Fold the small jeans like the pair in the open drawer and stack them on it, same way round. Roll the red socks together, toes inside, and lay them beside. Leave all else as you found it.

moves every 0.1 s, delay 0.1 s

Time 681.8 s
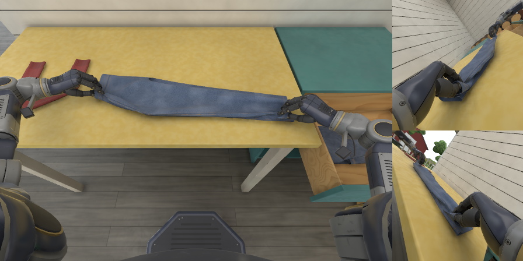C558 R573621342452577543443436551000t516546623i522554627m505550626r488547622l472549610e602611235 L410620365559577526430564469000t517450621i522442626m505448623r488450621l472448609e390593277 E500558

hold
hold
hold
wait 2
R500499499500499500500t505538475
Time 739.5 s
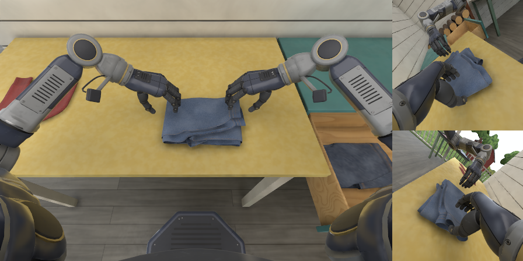C558 R533607338475597500403475500056t515513625i521582625m504584625r487584622l472586609e613582279 L474608336518598500402518501056t515488625i521418625m504417625r487417622l473417611e389584285 E500558

R494503499l500499500 L506505498501500501500t500494500i500503500m500502500l499499499
R496503499 L504506498501500502500t500499500i500501500m500501500
R498503499500500499500 L502506499t500493500i500504500m500503500l500502500
R499504499 L500506499500500500500t500502500i500499500m500501500
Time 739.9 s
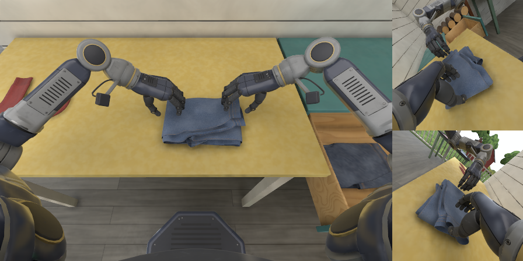C558 R530609338475597500403475500056t515512625i521583625m504583625r487583622l472585609e612583280 L477611336516599500401516500051t515485625i521420625m504419625r487418622l472416609e390584286 E500558

R500505499 L499507499i500499500
R500506499 L500507500
R500507499e500502499 L500507500
R500508499e500502499 L500507499
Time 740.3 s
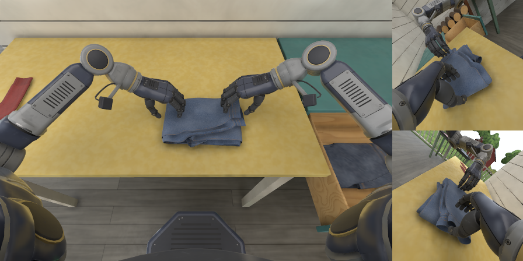C558 R530611338476597500403476500056t515512625i521583625m504582625r487583622l472585609e612584280 L477614336516599500401516500052t515487625i521420625m504420625r487418622l472417609e391586286 E500558

R500508500e499503499 L499507499
R500509499e498504500 L500507499
R500510499e498505499 L500507499
R500510499e498506499 L500507499
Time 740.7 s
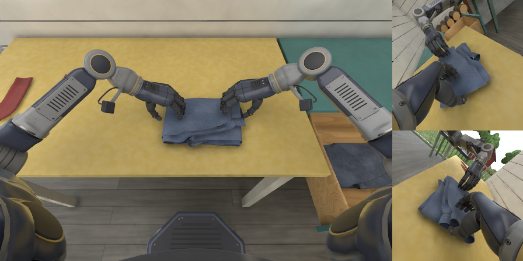C558 R530616338476597500403476500056t515512625i521583625m504582625r487583622l472585609e611585279 L477618336516599500401516500052t515487625i521420625m504420625r487418622l472417609e391588285 E500558

R500509499e498505499 L500507499
R500509499e498504500 L500507499
R500507500 L500505499
R500506500 L500504499
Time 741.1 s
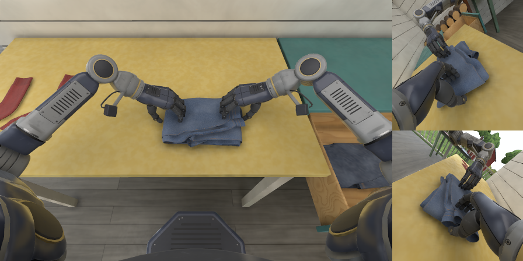C558 R530620338476597500403476500056t515512625i521583625m504582625r487583622l472585609e611587278 L477621336516599500401516500052t515487625i521419625m504420625r487418622l472417609e391589284 E500558

R499504499 L499503499
R500503499 L499502499
hold
hold
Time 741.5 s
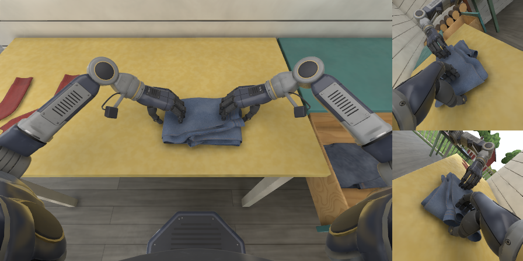C558 R530621338476597500403476500056t515512625i521583625m504583625r487583622l472585609e610588278 L477622336516599500401516500053t515487625i521419625m504419625r487418622l472417609e392590284 E500558

R500500499i500499500
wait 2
R499501499 L500501499
R499502499m500499500 Li500501500
R499503499
L500501500
R499502499
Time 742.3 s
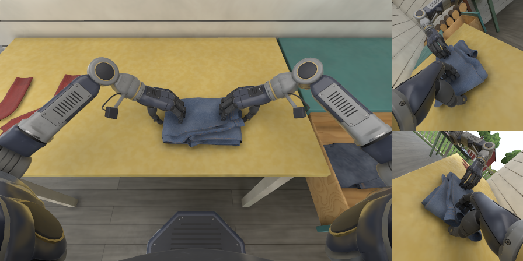C558 R530622338476597500403476500056t515512625i521582625m504582625r487583622l472585609e610589278 L477622336516599500401516500053t515487625i521419625m504419625r487418622l472417609e392590284 E500558

L500501499m500500499
L500501499
R499502499i499499500 L500502499
hold
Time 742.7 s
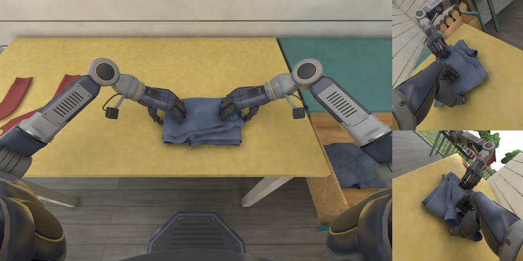C558 R530622338476597500403476500056t515511625i521582625m504582625r487583622l472585609e610589278 L477623336516599500401516500053t515487625i521419625m504419625r487418622l472417609e392590284 E500558

Lm500500501
R500503500i500499500
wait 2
R499503499500500501500r500497500l500497500 L501501500500500499500r500503500l500503500
R498502499500500502500t500512499i500494500m500497500r500494500l500494500 Lt500492499i500504500m500502500r500506500l500506500
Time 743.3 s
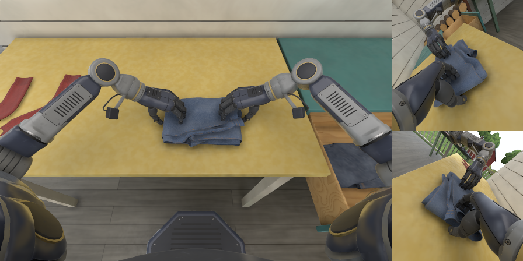C558 R530622338476597501403476500056t515511624i521582625m504582625r487582622l472584609e610589278 L477623336517599500401517500053t515487625i521419625m504419625r487419622l472418609e392591284 E500558

R498503499500500503500t502528495i500485498m500493499 L502501500500500498500t501477496i500511499m500506499
R498503499500500503500t504543487i500477496m500488498r500496500l500496500 L502501500499500498500t502472494i499514498m500508499r500504500
R498501499500500503500t504537486i500477495m500486498r500494500l500494500 L502500499500500498500t503466489i499521496m500512498r500505500l500504500
R499501499500500503500t502519493i500483496m500487498r500491500l500492500 L502500499500500498500t503471488i499521495m500514497r500507500l500507500
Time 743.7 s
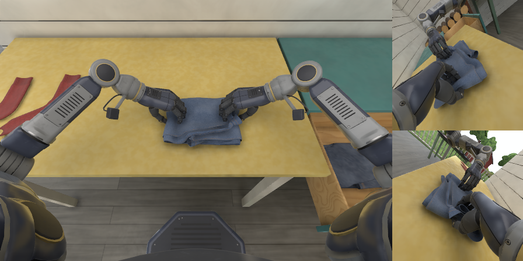C558 R529623338471596501404471500014t517543618i521570624m504574624r487576622l472577609e609591277 L478623336520598500402520500016t517460619i520432624m504427624r487425622l472424609e392592283 E500558

R499502499500500503500t500504500i500487498m500491499r500490500l500491500 L502501499500500498500t502485494i500515496m500511498r500508500l500508500
R499502499499500502500t499500501i500489498m500493499 L501501500500500498500t501494498i500513497m500507499r500507500l500507500
R499502499499500502500t499496502i500493499m500495500r500497500l500498500 L501501500500500498500t500501501i500509498m500504500r500503500l500503500
R498502499500500503500t499490503i500498500m500498500r500500499l500502500 L501501499500500498500t499511505i500503500m500501501r500500499l500499500
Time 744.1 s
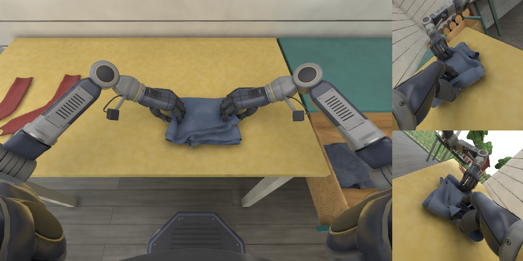C558 R528622338467594500406467500015t517539620i521568625m504570624r487568622l472569609e609593276 L479623336523597500403523500007t517455618i521434624m504433624r487433622l472432609e393593283 E500558

R498502499500500504500t499487504i500502501m500500501r500502499l500504500 L502501499500500497500t498517506i500499501m500499501r500498500l500497500
R498502499500500504500t499490503i500501501m500499501r500501500l500501500 L502501499500500497500t498512504i500497501m500498501r500501500l500501500
R498502499500500504500t499493502 L502501499500500496500t499509502i501500501m500500501r500501500l500501500
R498502499500500505500t499500500i500498500m500497500r500497500l500497500 L502501499500500496500t500501501i501502501m500503501r500503500l500503500
